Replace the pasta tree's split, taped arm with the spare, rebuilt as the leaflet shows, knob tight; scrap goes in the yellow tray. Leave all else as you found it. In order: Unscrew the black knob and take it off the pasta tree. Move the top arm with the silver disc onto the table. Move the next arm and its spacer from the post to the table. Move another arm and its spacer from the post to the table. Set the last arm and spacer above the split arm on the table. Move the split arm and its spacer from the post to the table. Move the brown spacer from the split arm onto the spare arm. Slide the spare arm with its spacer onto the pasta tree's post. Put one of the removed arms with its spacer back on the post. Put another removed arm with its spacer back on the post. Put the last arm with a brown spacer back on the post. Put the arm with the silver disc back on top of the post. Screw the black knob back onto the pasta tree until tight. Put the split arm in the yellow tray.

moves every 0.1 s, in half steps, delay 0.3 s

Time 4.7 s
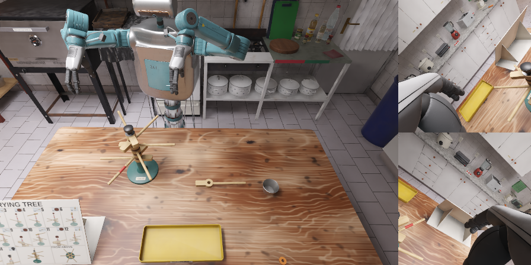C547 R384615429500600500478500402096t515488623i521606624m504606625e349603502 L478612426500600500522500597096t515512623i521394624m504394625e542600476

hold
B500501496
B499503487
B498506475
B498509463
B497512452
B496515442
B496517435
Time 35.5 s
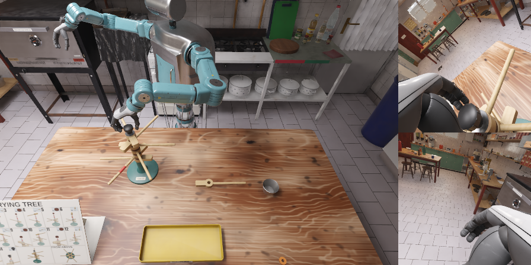C547 R300632547482590460409500541056t515511624i521582625m504583625e353621618 L423657408500600500600500506053t515487624i521419625m504419625e514624427

L472498520499504501500
L472498517499504501500t503489501
L470500513501504501500t504487501
L470502504501504501500t503484501
L473502496499504501500t501482500
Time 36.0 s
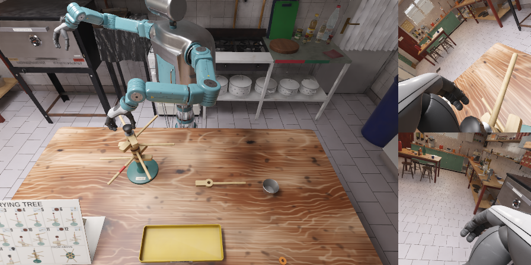C547 R300631546482590460409500541056t515511624i521582625m504583625e353621618 L416657410501600500600499503063t513497624i521419625m504419625e507624426

L476502487499504501500t497482499
L483502480499506501500t493487499
L493504473t490496499
L501502476500504500500t492501500
L507500479500504500500t494505500e497494500
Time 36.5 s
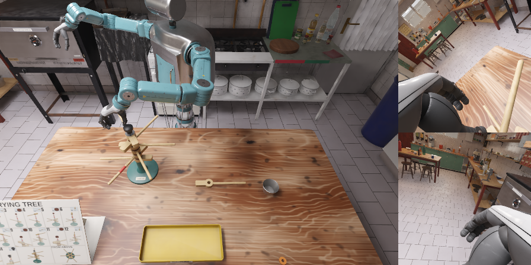C547 R300632547482590460409500541056t515511624i521582625m504583625e353621618 L409656410500600500600500499046t521479624i521419625m504419625e501623426

L511500483500506500500t496508501
L517500486t499510501
L523502492500504500500t500511501
L524502499500504500500t502512501
L524502507500504500500t504512500
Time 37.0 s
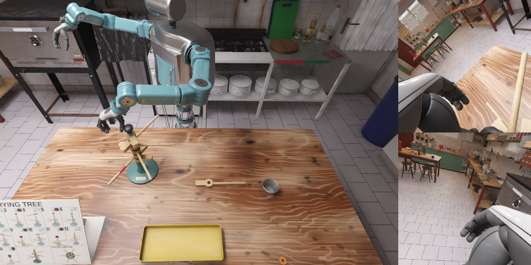C547 R300632547482590460409500541056t515511624i521582625m504583625e353621618 L410657405500600500600500495044t511478624i521419625m504419625e499623426

L521500516500504500500t506511500
L516500521t508508500
L510498527501504501500t509504501
L503498528t510500501
L494498528500504500500t510496501
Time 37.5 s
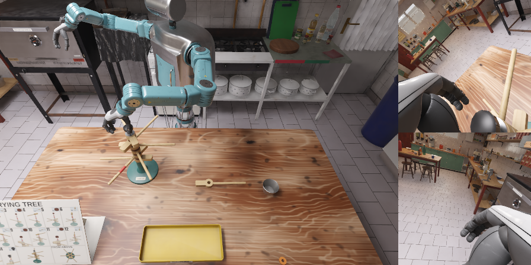C547 R300632546482590460409500541056t515511624i521582625m504583625e353621618 L416657405500600499600499491058t509491624i521419625m504419625e504624426

L486500525t508492501
L480500523501504501500t506488501
L476500516501504501500t502485500
L472500508501504501500t499483500
L466500506500504500500t497483500
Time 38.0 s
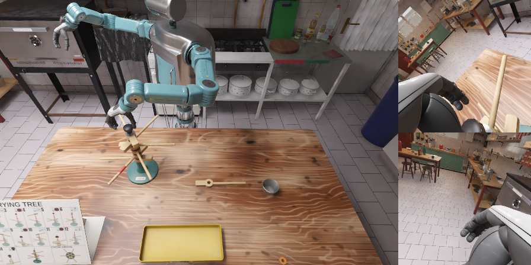C547 R300632547482590460409500541056t515511624i521582625m504583625e353621618 L416657411501600499599499488066t520500624i521419625m504419625e506624426

L466500506500504500500t495485500
L494500517499504501500t493490499
L531500528499504501500t492497500
L554498511500504500500t495505500
L554498483501504501500t497508501e542496503
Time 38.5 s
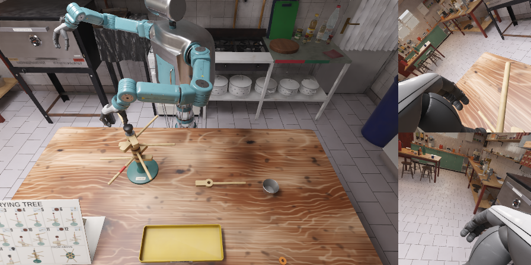C547 R300632547482590460409500541056t515511624i521582625m504583625e353621618 L409657414501600500599499484048t521482624i521419625m504419625e500624426

L540500458501504501500
L527502448501504499500
L514502463
L504500487500502500500
hold
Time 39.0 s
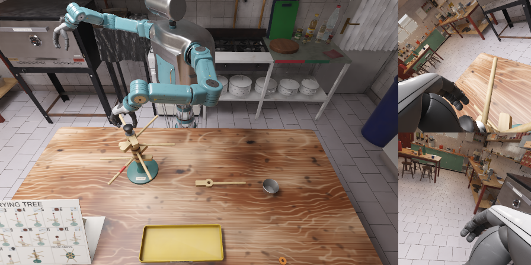C547 R300632546482590460409500541056t515511624i521582625m504583625e353621618 L421657410500600500598500481053t516487625i521419625m504419625e510624426

hold
Lt500497500i500503500m500503500
Lt500494500i500505500m500505500
Li500505500m500505500
Lt500495500i500505500m500505500
Lt500496500i500505500m500505500
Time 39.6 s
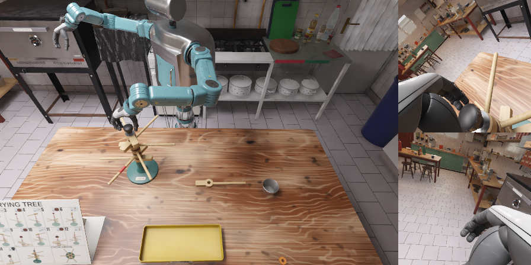C547 R300632547482590460409500541056t515511624i521582625m504583625e353621618 L422657407500600500598500480053t515487625i521419625m504419625e509624426

Lt500495500i500505500m500505500
Li500505500m500505500
Lt499498500i500501500m500505500
Lt499500500m500505500
Lt500494498i500504499m500501499
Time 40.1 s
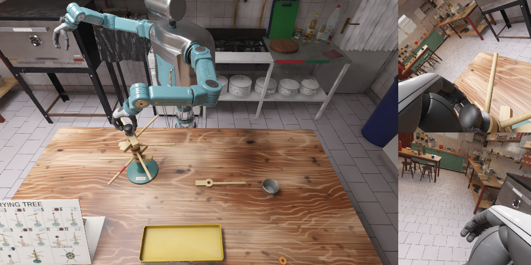C547 R300632547482590460409500541056t515511624i521582625m504583625e353621618 L422657407500600500598500480037t516479625i521427626m504427625e509624426

Lt501487497i500509498m500502499
Lt501483496i500511498m500503498
L500498500500496500500t501485497m500504499
L500498500500480500500t501485497
L500498500500460500500
L500500500500434500500t502484497i499511498m500505499
L499500499500416500500
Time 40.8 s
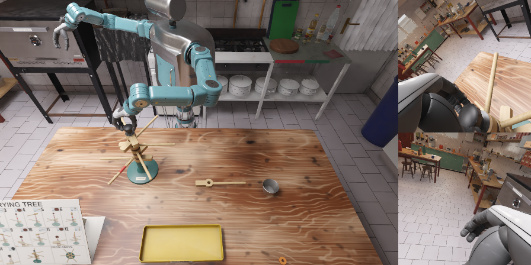C547 R300632546482590460409500541056t515511624i521582625m504583625e353621618 L422657407500600500599500483033t515477624i522428625m504430625e510624426

L499500499500408500500t502483496i499512497
L499500499500404500500t502480495i499513497m501505498e490486499
L499500499500404500500t502479494
L499498499500404500500
L499498499500404500500t503479495
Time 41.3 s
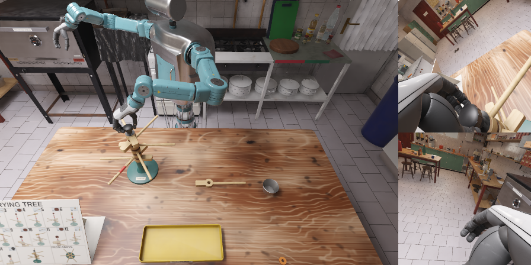C547 R300632547482590460409500541056t515511624i521582625m504583625e353621618 L422657408500600500591499541033t515478625i522429626m504431625e515623427

L497498497500404500500e424486497
L497498497499404499500
L499498499499410499500e421482506
L499494499499444499500
L497490497500478500500t506478495e479482504
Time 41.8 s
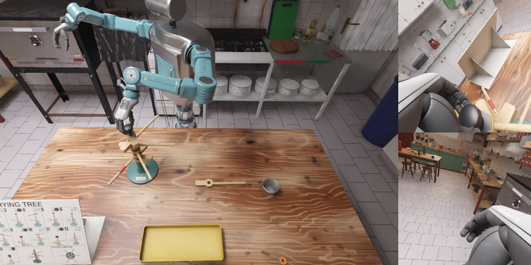C547 R300632547482590460409500541056t515511624i521582625m504583625e353621618 L423657408500600501526499597033t514478625i522430625m504431625e502620426

L499490496500496500500e492484503
hold
L499492499
hold
Lt504483496i499509498m500503499
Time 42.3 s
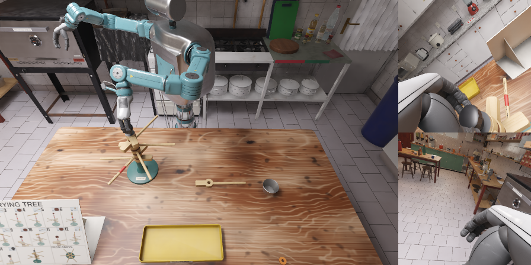C547 R300631546482590460409500541056t515511624i521582625m504583625e353621618 L423656408500600500483500599033t515478625i522430626m504431625e491616427

L497496497t501494499i499503499m500501499
L497500497500498500500t500501500i500499500m500499500
Lt500501500m500498500
Lt501501500i501498500m500498500
Lt501501500i500497500m500497500
L500502500501504501500t501504499i500494500m500494500
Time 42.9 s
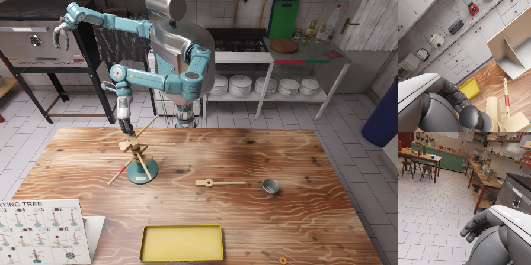C547 R300632547482590460409500541056t515511624i521582625m504583625e353621618 L422656408500600499483501599036t514481625i522429626m504431625e491616427

L500502500501520501500
L500502500500542500500t501502500i499497500
L500500500500566500500
L501500501501584499500t500499500
L503500500501594499500e578506501
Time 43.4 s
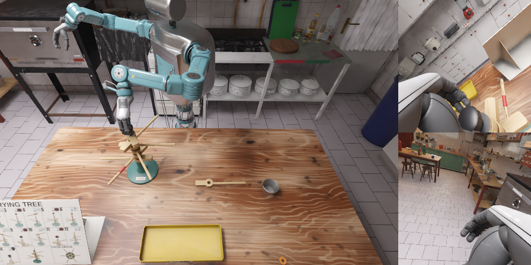C547 R300632547482590460409500541056t515511624i521582625m504583625e353621618 L422657407500600500493500600046t515485624i522423626m504424625e492616427

L500502500501596501500t500499500
L500500500501596501500
L500500500501594501500
L501500499501594501500
L501500499501594501500
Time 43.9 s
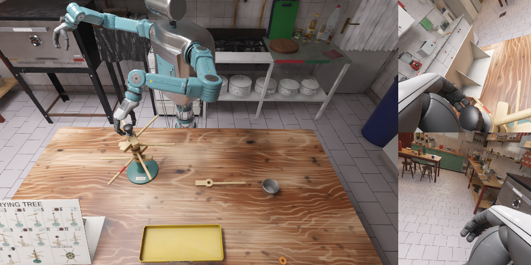C547 R300632547482590460409500541056t515511624i521582625m504583625e353621618 L422657408501600500573499568045t515484625i521423626m504424625e512619427

L500500500501596501500
L497500500500590500500
L499500499499556501500
hold
L501500501500504500500
